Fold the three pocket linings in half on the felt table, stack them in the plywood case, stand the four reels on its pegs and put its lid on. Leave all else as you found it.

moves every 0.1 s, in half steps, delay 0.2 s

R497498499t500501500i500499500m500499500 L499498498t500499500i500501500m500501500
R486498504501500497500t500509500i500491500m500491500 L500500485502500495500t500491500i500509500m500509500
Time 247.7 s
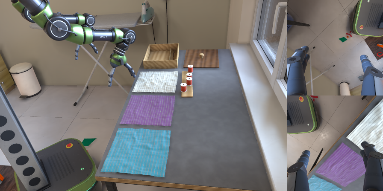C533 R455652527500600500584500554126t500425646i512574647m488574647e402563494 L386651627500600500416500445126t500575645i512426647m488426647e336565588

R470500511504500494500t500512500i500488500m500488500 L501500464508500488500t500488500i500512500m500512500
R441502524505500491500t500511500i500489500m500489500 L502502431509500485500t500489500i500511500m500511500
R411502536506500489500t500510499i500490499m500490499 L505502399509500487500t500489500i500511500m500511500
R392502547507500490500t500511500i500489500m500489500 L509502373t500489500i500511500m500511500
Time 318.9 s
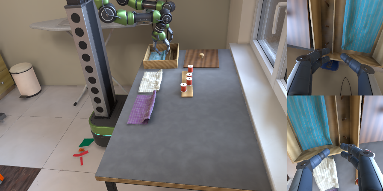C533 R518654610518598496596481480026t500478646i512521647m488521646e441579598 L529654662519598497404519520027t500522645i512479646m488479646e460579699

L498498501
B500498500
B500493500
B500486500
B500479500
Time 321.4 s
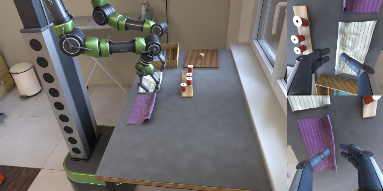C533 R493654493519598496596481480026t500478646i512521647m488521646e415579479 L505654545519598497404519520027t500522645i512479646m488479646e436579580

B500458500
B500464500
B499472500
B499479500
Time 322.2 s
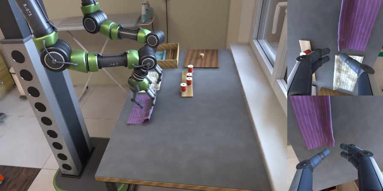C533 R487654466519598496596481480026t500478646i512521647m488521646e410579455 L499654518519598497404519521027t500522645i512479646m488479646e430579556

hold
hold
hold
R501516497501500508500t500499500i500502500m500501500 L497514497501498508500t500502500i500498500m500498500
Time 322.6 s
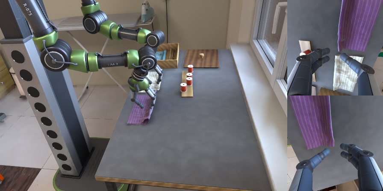C533 R487654466519598496596481480026t500478646i512521647m488521646e410579455 L499654518519598496404519520027t500522645i512479646m488479646e430579556

R504534498505498515500t500497500i500503500m500503500 L498534496503498516500t500503500i500497500m500497500
R509556500505496526500 L499558498505496526500
R511572500508496532500 L501572497506496532500
R509570500505496526500 L499570498505496526500
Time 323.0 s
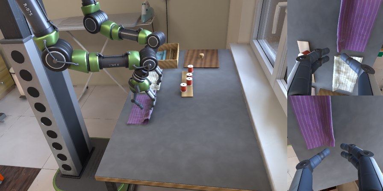C533 R488657466514599497597486480029t500476646i512523647m488523647e416578455 L499657518514599497403514520030t500524645i512477646m488477646e435578553

R504560498 L499560498503498516500
R498550501 L496550500
R496540500501500502500 L494540501
R496526500 L496526500
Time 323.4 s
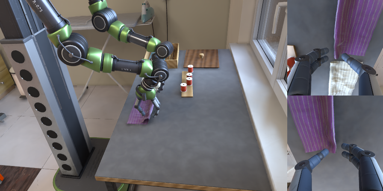C533 R489668466501600500598499482032t500475646i512524647m488524647e429574456 L499668517501600500402501518032t500525645i512476646m488476646e446575548

L497514499500500500500
hold
L500500500
R498500501
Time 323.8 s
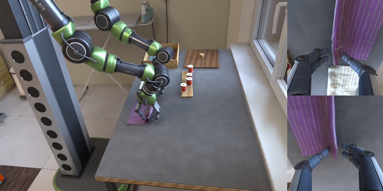C533 R489673466500600500598500482032t500475646i512524647m488524647e432573456 L498673517500600500402500518032t500525645i512476646m488476646e448574547

hold
hold
hold
L498498501
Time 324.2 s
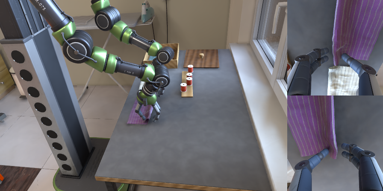C533 R489673466500600500598500482032t500475646i512524647m488524647e432573456 L499673517500600500402500518032t500525645i512476646m488476646e448574547

R498498501
L498496501
hold
hold
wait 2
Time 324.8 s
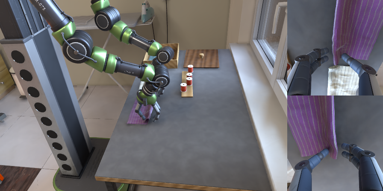C533 R489673466500600500598500482032t500475646i512524647m488524647e432573456 L498673517500600500402500518032t500525645i512476646m488476646e448574547

R498500501t500506500i500495500m500495500 L498500501t500495500i500504500m500504500
hold
Ri500495500m500495500 Li500504500m500504500
Rt500506500i500495500m500495500 Lt500495500i500504500m500504500
Rt500506500i500495500m500495500 Lt500495500i500504500m500504500
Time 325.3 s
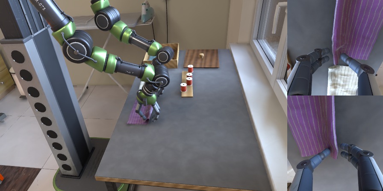C533 R489673466500600500598500482023t500480646i512520647m488520647e432573456 L498673518500600500402500518025t500521645i512479646m488479646e448574547

Rt500506500i500495500m500495500 Li500504500m500504500
Rt500506500i500495500m500495500 Lt500495500i500504500m500504500
Rt500506500i500495500m500495500 Lt500495500i500504500m500504500
Rt500506500i500495500m500495500 Li500504500m500504500
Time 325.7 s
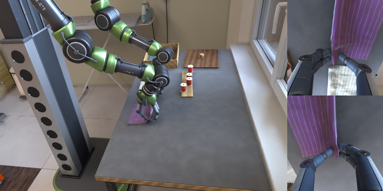C533 R489673466500600500598500482011t500487646i512514647m488515647e432573456 L498673518500600500402500518015t500516645i512483646m488484646e448574547

Rt500506500i500495500m500495500 Lt500495500i500504500m500504500
Rt500506500i500495500m500495500 Lt500495500i500505500m500504500
Rt500506500i500495500m500495500 Lt500495500m500504500
Rt500506500i500494500m500495500 Lt500495500i500505500m500504500
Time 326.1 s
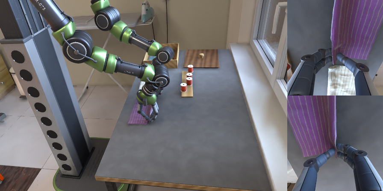C533 R489673466500600500598500482000t500493646i512510647m488510647e432573456 L498673518500600500402500518007t500511645i512487646m488487646e448574547

Rt500505499i500493499m500494499 Lt500495500i500505500m500504500
Rt500503499i500492499m500493499 Lt500495500i500505500m500504500
Rt500505498i500494498m500495499 Lt500494500i500505500m500505500
Rt500513494i500490495m500491496 Lt500498499i500507499m500506499
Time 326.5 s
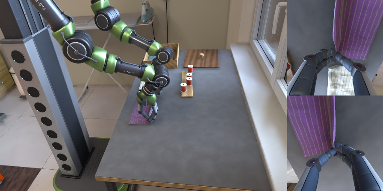C533 R489673466500600500598500482000t500494648i512508649m488507648e432573456 L498673518500600500402500518000t500507646i512491647m488491647e448574547

Rt500521489i500484492m500486493 Li500508499m500507499
Rt500526484i500480489m500481490 Li500508498m500508499
hold
Lt500491496i500507497m500505497
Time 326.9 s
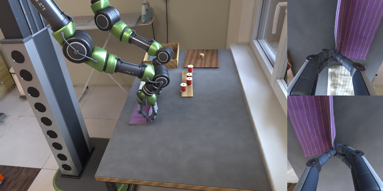C533 R489673466500600500598500482000t500495647i512507648m488505647e432573456 L498673518500600500402500518000t500509647i512494648m488494648e448574547

Rt500524486 Lt500482492i500513494m500511494
Lt500475487i500518491m500516491
Lt500474486i500520490m500518491
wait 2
R492488501 L492490501
R486478504 L486478502499500498500
R481468506499500498500 L482470504
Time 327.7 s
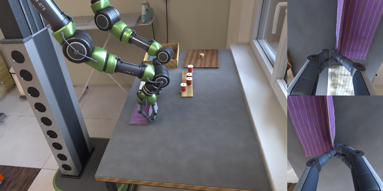C533 R489673466500600500598500482000t500495647i512507648m488505647e431573456 L498673517500600500402500518000t500508647i512494648m488495647e448575548

R481466506 L480468505
R483474506 L486476504499500498500
R490484502501500497500 L490486502
hold
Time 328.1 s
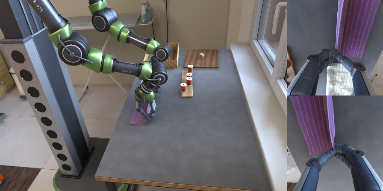C533 R486669467501600500598499482000t500495647i512507648m488505647e425576456 L496668518501600500402501518000t500508647i512494648m488495647e442576550

hold
hold
hold
R488488503498500496500 L488488503500500496500
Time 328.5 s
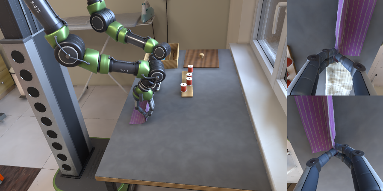C533 R486667467502600500598498482000t500495647i512507648m488505647e423576456 L496667518501600499402501518000t500508647i512494648m488495647e441577550

R476476506497500493500 L476474506500500489500
R453456512494500483500 L452454511498500481500
R430440516494500476500 L430438516496500476500
R404430521493498475500 L404432521496500476500
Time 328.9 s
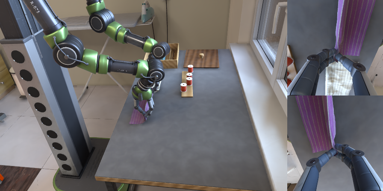C533 R484665467504600499598496482000t500495647i512507648m488505647e417578456 L494665518504600499402504518000t500508647i512494648m488495647e435578553

R386430525496498477500 L385430528495498478500
R374436528495498480500 L373436531495498480500
R371442530496498482500 L368442533496498482500
R372448531497498484500 L370448532497498484500
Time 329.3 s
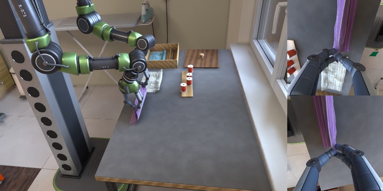C533 R470655470517599497597483483000t500495647i512507648m488505647e392580452 L479655521517598498403517518000t500508647i512494648m488495647e412579566

R379454528498498486500 L375454530496498486500
R401462523499500487500 L400462525497500488500
R428472515 L427474518i500520489
R458484508500500496500 L458484510498500495500
